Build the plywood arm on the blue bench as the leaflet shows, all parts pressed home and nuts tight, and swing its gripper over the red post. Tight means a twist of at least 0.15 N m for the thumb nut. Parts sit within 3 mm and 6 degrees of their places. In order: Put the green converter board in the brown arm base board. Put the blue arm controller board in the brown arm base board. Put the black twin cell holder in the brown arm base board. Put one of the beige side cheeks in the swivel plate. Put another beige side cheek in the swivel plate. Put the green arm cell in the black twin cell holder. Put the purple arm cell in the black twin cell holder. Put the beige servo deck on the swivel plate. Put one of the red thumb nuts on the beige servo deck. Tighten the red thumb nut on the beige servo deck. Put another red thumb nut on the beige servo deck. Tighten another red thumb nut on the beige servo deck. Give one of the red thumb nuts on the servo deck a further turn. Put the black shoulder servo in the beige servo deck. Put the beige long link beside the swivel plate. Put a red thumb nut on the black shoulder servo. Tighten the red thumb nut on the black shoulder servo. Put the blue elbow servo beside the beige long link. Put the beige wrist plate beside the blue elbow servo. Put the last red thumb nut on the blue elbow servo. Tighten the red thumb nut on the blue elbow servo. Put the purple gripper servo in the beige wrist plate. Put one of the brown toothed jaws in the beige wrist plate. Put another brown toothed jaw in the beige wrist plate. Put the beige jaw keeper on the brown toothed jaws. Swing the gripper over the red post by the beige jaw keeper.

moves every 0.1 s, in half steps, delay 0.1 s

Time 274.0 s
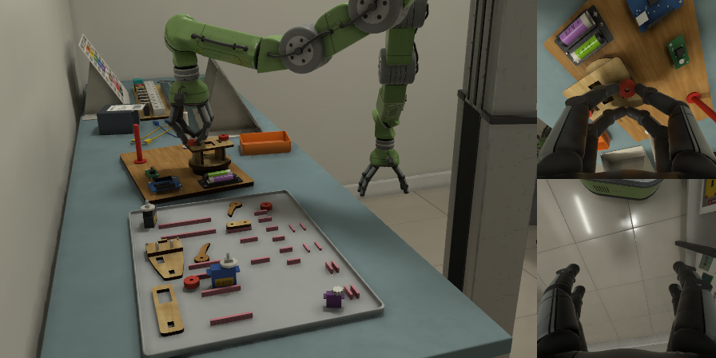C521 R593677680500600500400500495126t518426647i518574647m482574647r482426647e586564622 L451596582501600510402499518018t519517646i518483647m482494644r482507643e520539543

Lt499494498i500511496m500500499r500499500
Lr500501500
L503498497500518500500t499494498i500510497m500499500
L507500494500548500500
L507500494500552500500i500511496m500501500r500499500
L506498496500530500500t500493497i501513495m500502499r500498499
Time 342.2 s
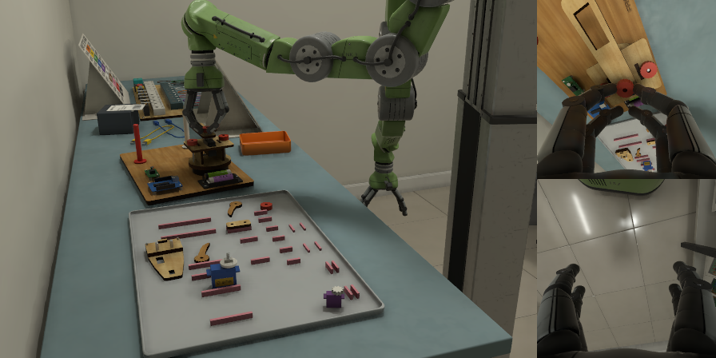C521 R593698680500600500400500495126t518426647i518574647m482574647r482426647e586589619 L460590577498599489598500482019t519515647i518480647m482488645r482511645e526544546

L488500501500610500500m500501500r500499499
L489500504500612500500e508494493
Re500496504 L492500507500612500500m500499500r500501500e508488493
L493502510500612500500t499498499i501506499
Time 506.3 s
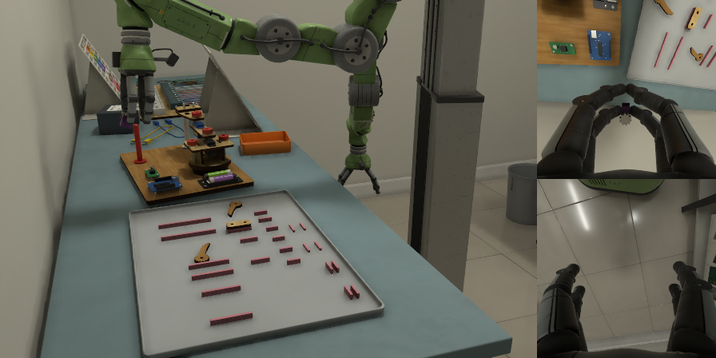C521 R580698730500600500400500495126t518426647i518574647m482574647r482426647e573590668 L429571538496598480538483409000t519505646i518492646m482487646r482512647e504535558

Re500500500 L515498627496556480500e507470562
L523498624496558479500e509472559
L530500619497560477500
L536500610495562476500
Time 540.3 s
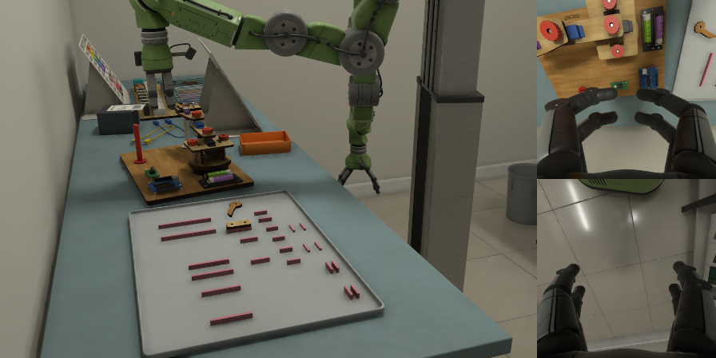C521 R580698730500600500400500495126t518426647i518574647m482574647r482426647e573590668 L436575566500600500529500404022t519519631i518481631m482481630r482519631e510534566

L517498374498432499500e506498448
L524498373498432499500e508500449
L533500377500434500500e514506449
L555498397499440502500e535506461
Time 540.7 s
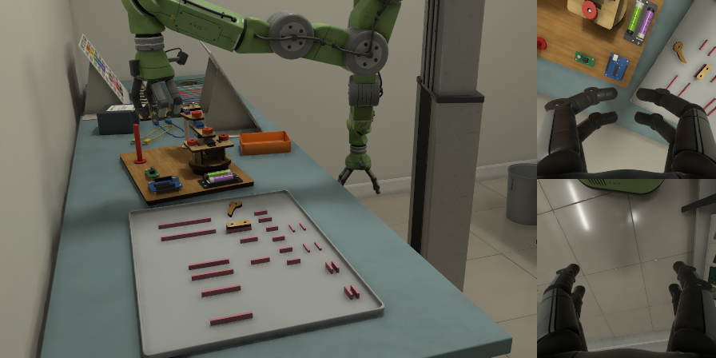C521 R580698730500600500400500495126t518426647i518574647m482574647r482426647e573590668 L439575539500600501572500431022t519519631i518481631m482481630r482519631e511534555

L577498421498446499500e556508477
L598500452498444499500
L609506477498442499500
L614520490499458497500e586540519
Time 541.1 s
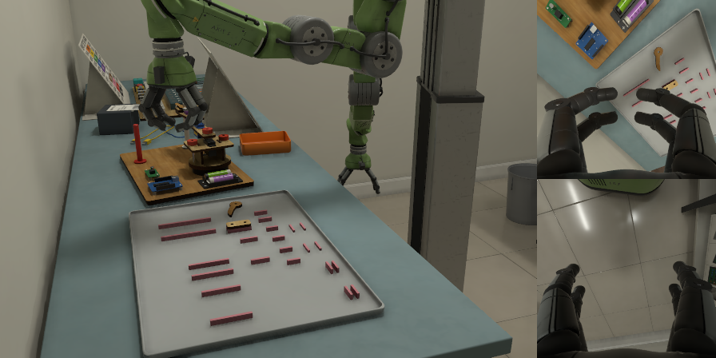C521 R580698730500600500400500495126t518426647i518574647m482574647r482426647e573590669 L454575521499600501595501468022t519519631i518481631m482481630r482519631e522536549

L596528495499482497500e571544518
L554520498501496498500e539528511
Le510504502
L499502502
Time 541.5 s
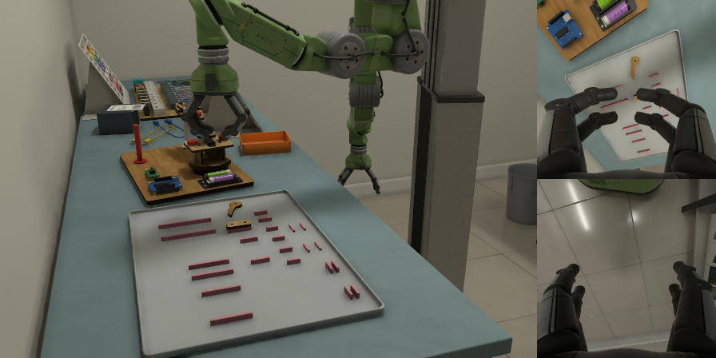C521 R580698730500600500400500495126t518426647i518574647m482574647r482426647e573591668 L473579520498600500599502487022t519519631i518481631m482481630r482519631e537545552

hold
hold
hold
L504500502
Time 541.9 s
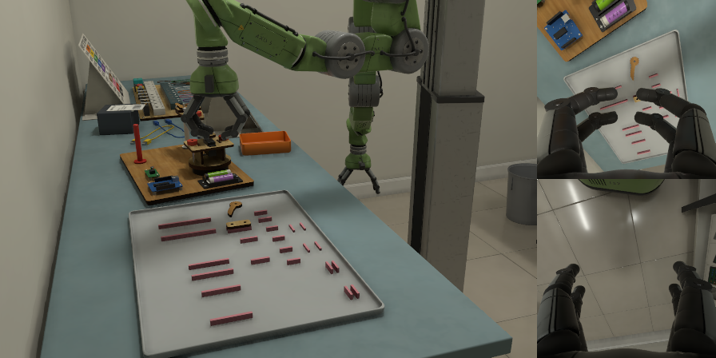C521 R580698730500600500400500495126t518426647i518574647m482574647r482426647e573591668 L472579520499600500599501487022t519519631i518481631m482481630r482519631e537544552

L503500503
hold
hold
hold
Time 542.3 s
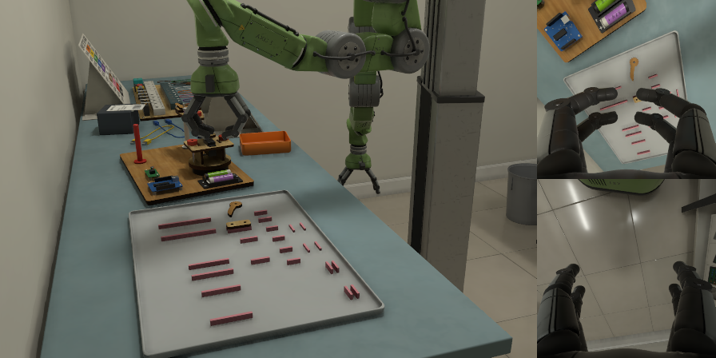C521 R580698730500600500400500495126t518426647i518574647m482574647r482426647e573591668 L472579520499600500599501486022t519519631i518481631m482481630r482519631e537544553

L507526499
L512556499
L513582499501498498500
L514590498e518554508
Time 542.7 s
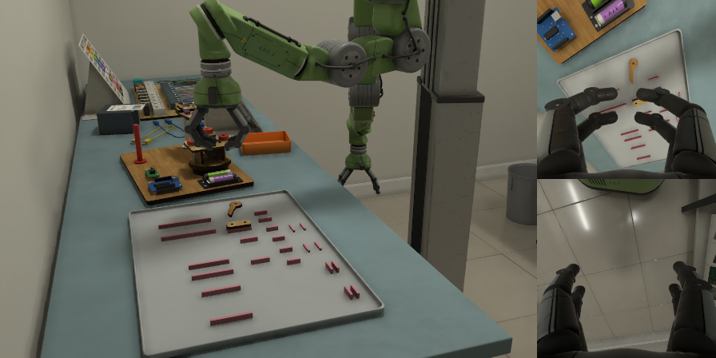C521 R580698730500600500400500495126t518426647i518574647m482574647r482426647e573591668 L474587520499600500599501486022t519519631i518481631m482481630r482519631e538549553

Re501500498 L514596498498500499500e524550511
Re500498500 L514592498e522550510
L512574499
L509552500
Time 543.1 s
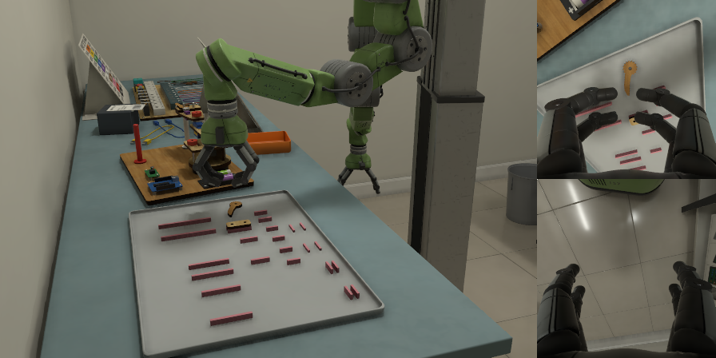C521 R580698730500600500400500495126t518426647i518574647m482574647r482426647e573591668 L476607520501600500599499487022t519519631i518481631m482481630r482519631e542561555

L506528501
hold
hold
hold
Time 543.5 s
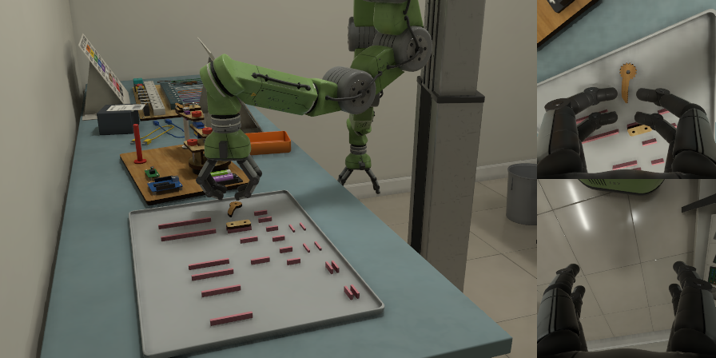C521 R580698730500600500400500495126t518426647i518574647m482574647r482426647e573591668 L477612520500600500599500487022t519519631i518481631m482481630r482519631e543565555

hold
hold
hold
L500500500
L498500499
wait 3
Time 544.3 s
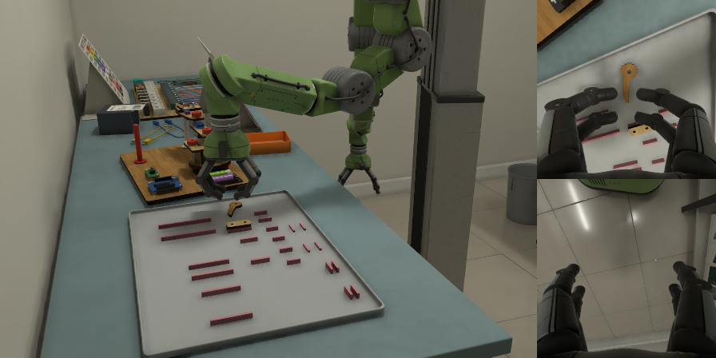C521 R580698730500600500400500495126t518426647i518574647m482574647r482426647e573591668 L477612519500600500599500487022t519519631i518481631m482481630r482519631e543565555

L503510499
L501522498
L500530500502498501500
L498530499
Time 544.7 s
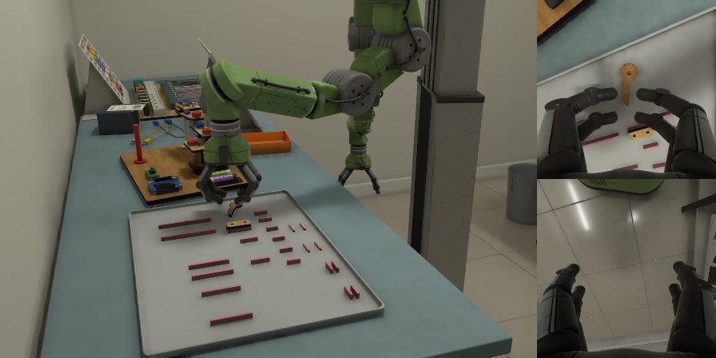C521 R580698730500600500400500495126t518426647i518574647m482574647r482426647e573591668 L477615519500600500599500487022t519519631i518481631m482481630r482519631e543566555

L501528498
L502522501
L502516501
L502514501
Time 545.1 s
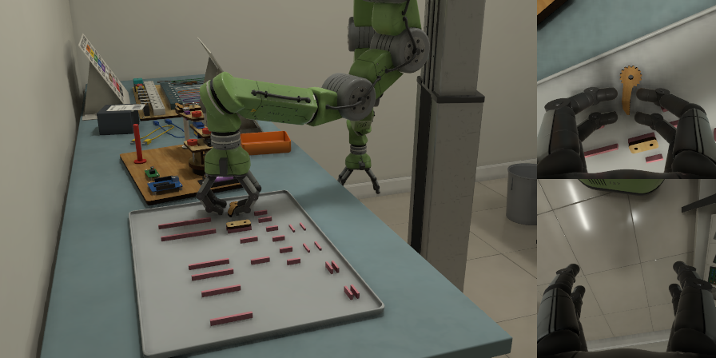C521 R580698730500600500400500495126t518426647i518574647m482574647r482426647e573591668 L476621519500600500599500488022t519519631i518481631m482481630r482519631e543569555

hold
hold
Lt500497500i500503500m500502500r500497500
Lt500495500i500505500m500505500r500495500
Lt500495500
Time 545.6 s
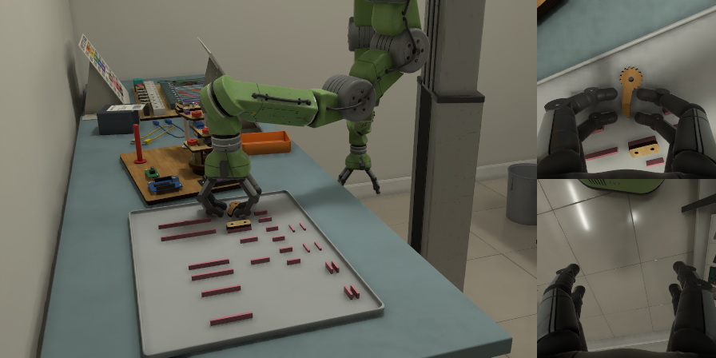C521 R580698730500600500400500495126t518426647i518574647m482574647r482426647e573591668 L476622519500600500599500488022t519519631i518481631m482481630r482519630e544569555

Lt500496500i500505500m500505500r500495500
Lt500497500i500505500m500505500r500495500
Li500505500m500505500r500495500
Lt500497500i500505500m500505500r500495500
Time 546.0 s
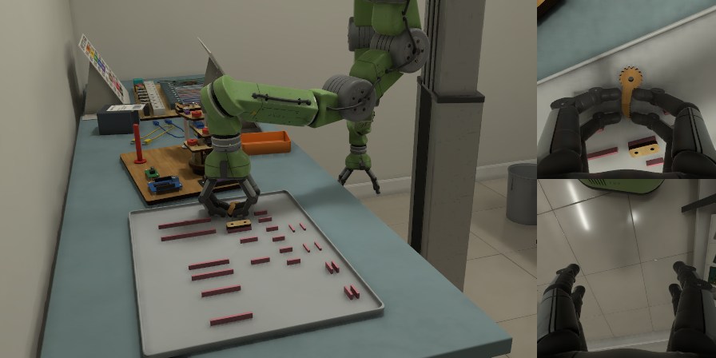C521 R580698730500600500400500495126t518426647i518574647m482574647r482426647e573591668 L476622519500600500599500488011t519513630i518487631m482486630r482514630e544569555

Lt500502500i500499500m500505500r500495500
Li500499500m500505500r500495500
Lt500500499i500502499m500501499r500499499
Lt500496499i500506498m500504498r500496498
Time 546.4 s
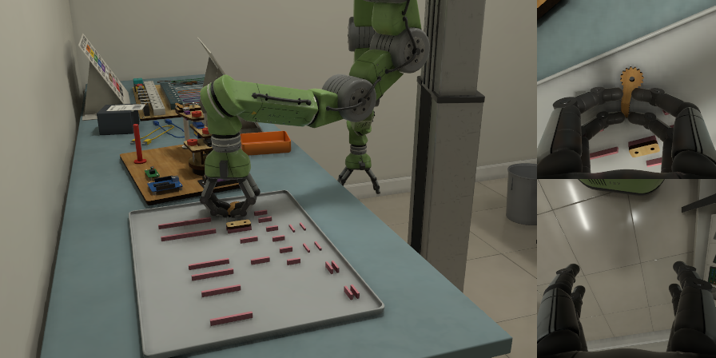C521 R580698730500600500400500495126t518426647i518574647m482574647r482426647e573591668 L476622519500600500599500488011t519514631i518487631m482490631r482510631e544569555

Lt500495498i500507497m500505497r500495497
Lm500505497
hold
hold
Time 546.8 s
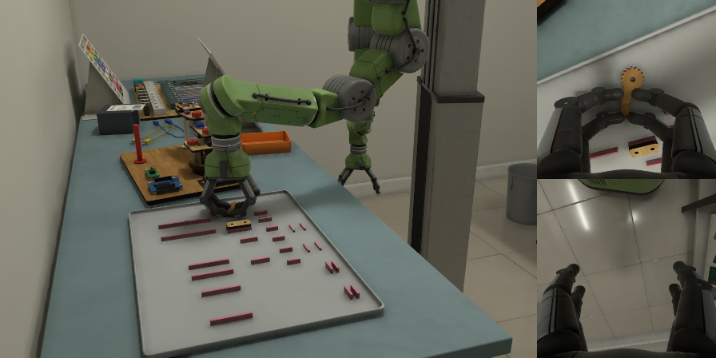C521 R580698730500600500400500495126t518426647i518574647m482574647r482426647e573591668 L476622519500600500599500487008t519513630i518489630m482490630r482509630e544569555

L503496499
L503492499
L500484500
L500474500
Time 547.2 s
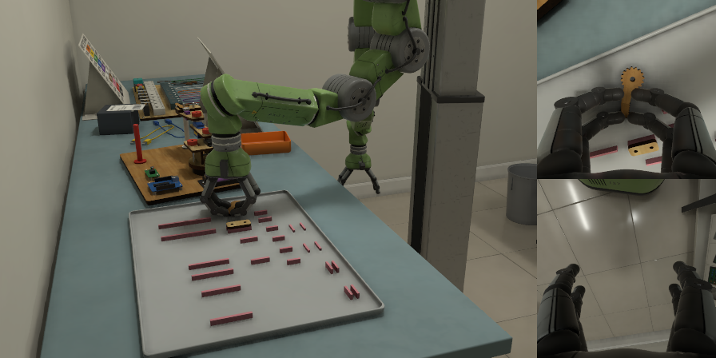C521 R580698730500600500400500495126t518426647i518574647m482574647r482426647e573591668 L477621519500600500599500488008t519513630i518489631m482491630r482509630e544569555

L500446500
L503424499
L502442501
hold
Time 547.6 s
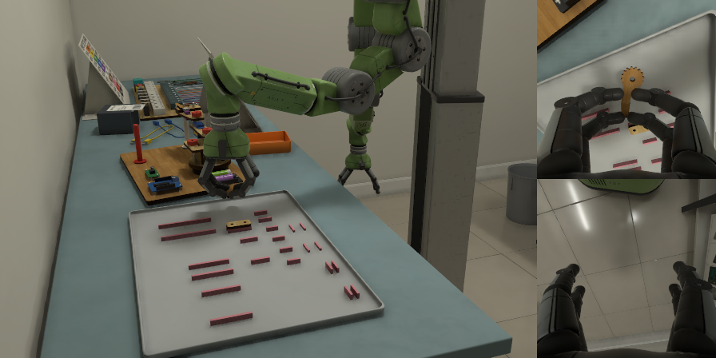C521 R580698730500600500400500495126t518426647i518574647m482574647r482426647e573591668 L476610519499600500599501488008t519513630i518489631m482491630r482509630e543565555

hold
hold
hold
hold
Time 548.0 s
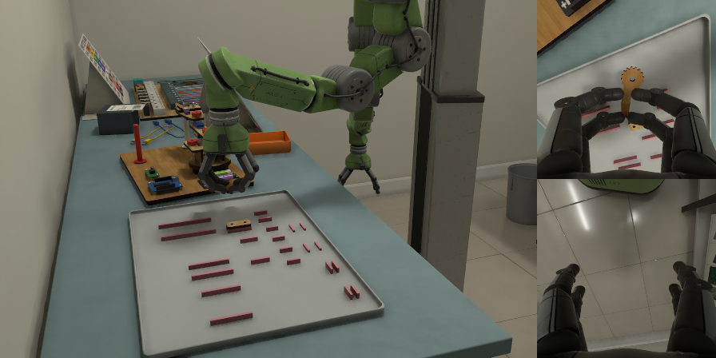C521 R580698730500600500400500495126t518426647i518574647m482574647r482426647e573591668 L476609519500600500599500488008t519513630i518489631m482491630r482509630e542564555

L503466499
L501430498
L500400500
L497386501
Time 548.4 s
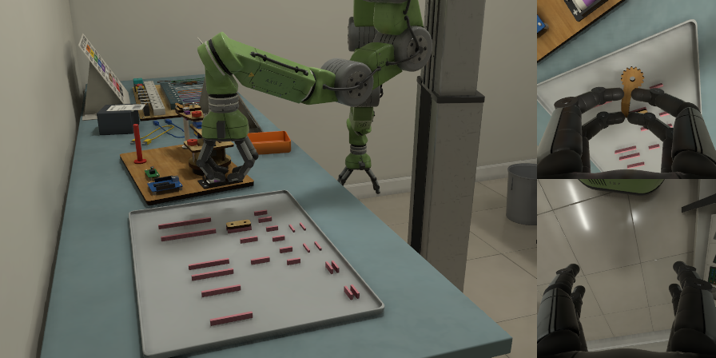C521 R580698730500600500400500495126t518426647i518574647m482574647r482426647e573591668 L476599519500600500599500488008t519513630i518489631m482491630r482509630e542560554

L475386502
L446402504501502498500
L419436505501512498500
L398466507500526500500
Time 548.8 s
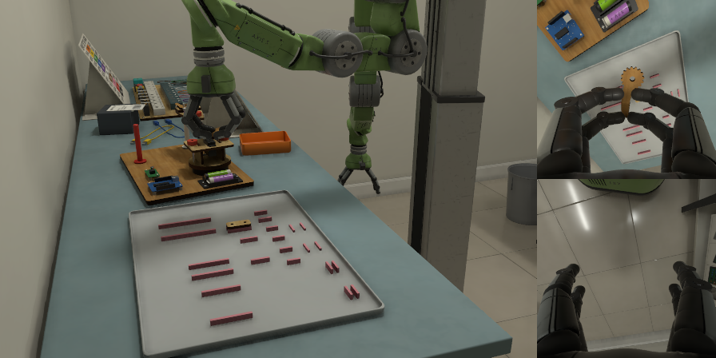C521 R580698730500600500400500495126t518426647i518574647m482574647r482426647e573591668 L469577520500600500599500486008t519513630i518489631m482491630r482509630e535544552

L390486510500540500500e411466484
L392494522499548502500e417464494
L411498552498552504500e437476513
L435498587500554504500e459492532
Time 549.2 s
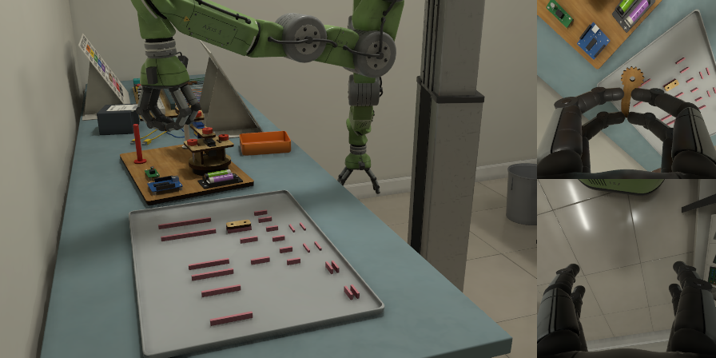C521 R579698730500600500400500495126t518426647i518574647m482574647r482426647e573590668 L446575524502600500591498458008t519513630i518489631m482491630r482509630e516534548

L457498610500558504500e480498546
Re499500502 L472498621501560503500e490496552
L484502624502562501500e495498555
L488502624500562500500
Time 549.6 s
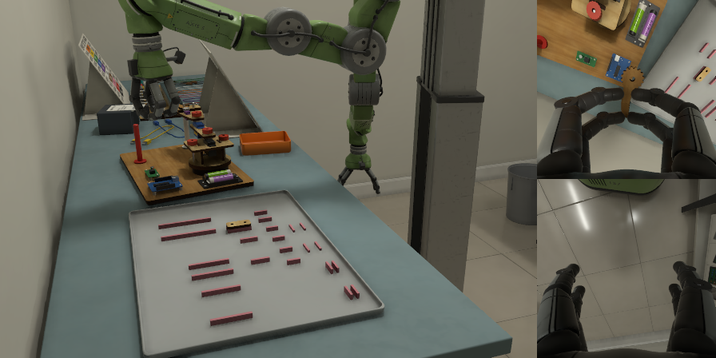C521 R580698730500600500400500495126t518426647i518574647m482574647r482426647e573590669 L437575547502600500565499424008t519513630i518489631m482491630r482509630e510532557

L495500625502564501500
L502498623502564501500
L510500620502566501500
L515500618503566499500
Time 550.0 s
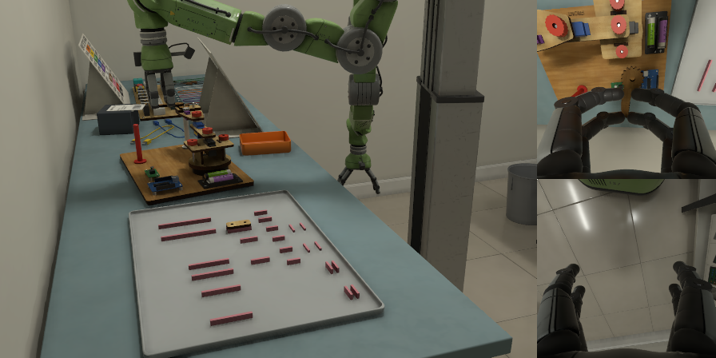C521 R580698730500600500400500495126t518426647i518574647m482574647r482426647e573590669 L436575574501600499523499403008t519513630i518489631m482491630r482509630e510531568

L519498614503566499500
L522498606503566499500e506502546
L528500600503566499500e507508543
L530498595503566499500
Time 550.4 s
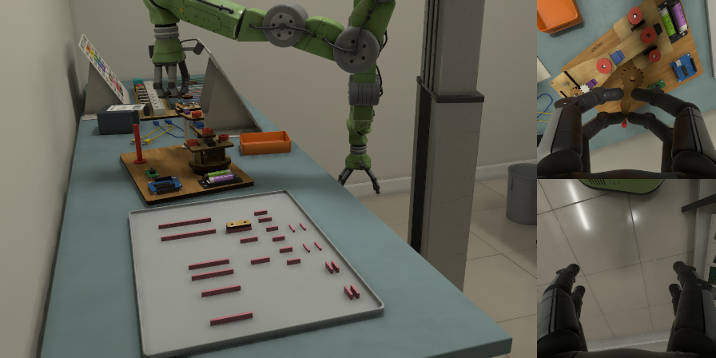C521 R580698730500600500400500495126t518426647i518574647m482574647r482426647e573590669 L440575598502600499474500403008t519513630i518489631m482491630r482509630e511530579

L530498590503568499500
L527498582503568499500e505498537
L520500568503566499500e501500531
L513500554503562499500e497500527
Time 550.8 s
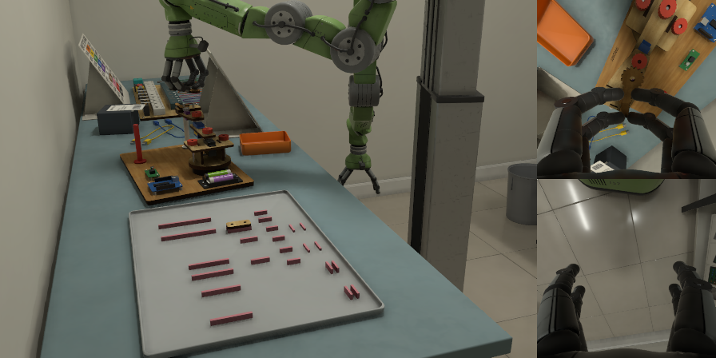C521 R580698730500600500400500495126t518426647i518574647m482574647r482426647e573590668 L445575617502600499431501428008t519513630i518489631m482491630r482509630e513530587

L503502547503548499500e490500526
L496508549503532499500
L493522541502516501500
L495534526
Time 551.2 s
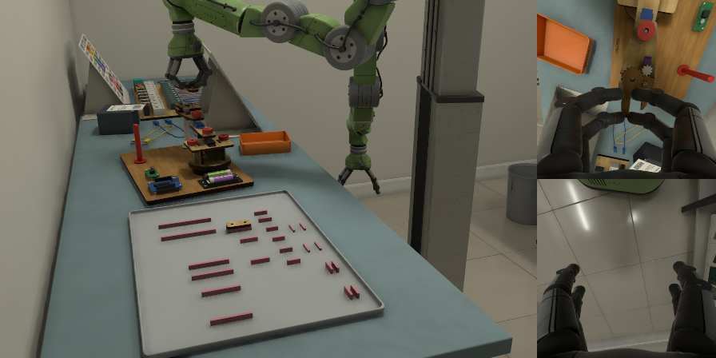C521 R580698730500600500400500495126t518426647i518574647m482574647r482426647e573591668 L445577628503600499412502453008t519513630i518489631m482491630r482509630e511530593

L498534510
L502526501502500501500
L502514496
hold
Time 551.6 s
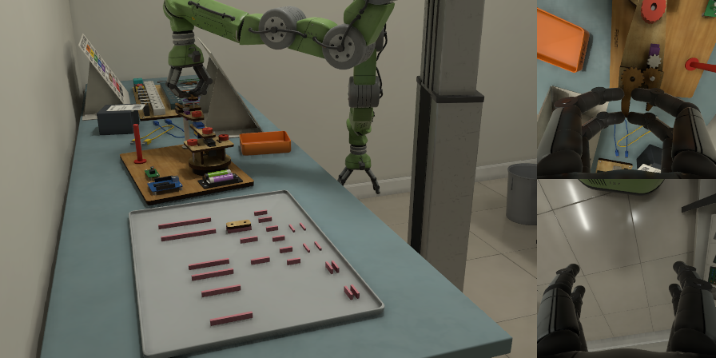C521 R580698730500600500400500495126t518426647i518574647m482574647r482426647e573591668 L445583630503600499411502454008t519513630i518489631m482491630r482509630e510534595

L501498498
hold
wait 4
L502498496
L502498495
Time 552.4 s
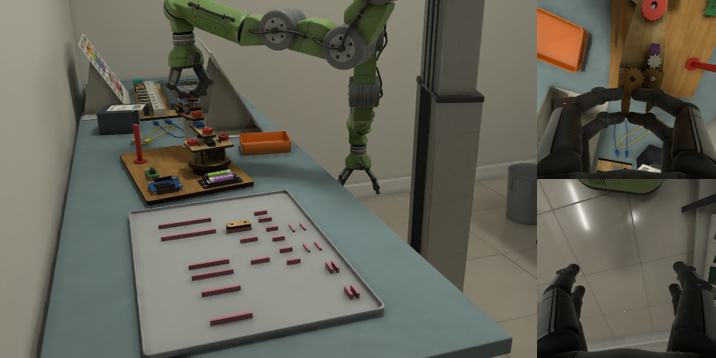C521 R580698730500600500400500495126t518426647i518574647m482574647r482426647e573591668 L444584630503600500411502454008t519513630i518489631m482491630r482509630e510534595

hold
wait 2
L503500499
L503502499t500496497m500504498r500496498
L501502498499498502500
